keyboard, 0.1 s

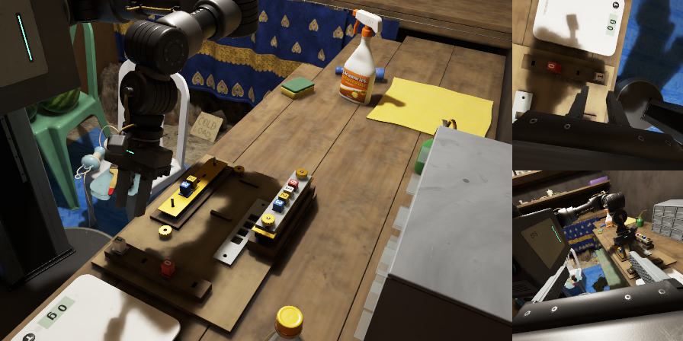R -498 323 443, 61 20 77, 78 2 -63, 110. L -205 545 581, -19 91 -36, -89 0 46, 33. Camera 655, 3 61 79, 100 -5 0

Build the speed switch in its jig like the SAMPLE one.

L> a6 f5 s8
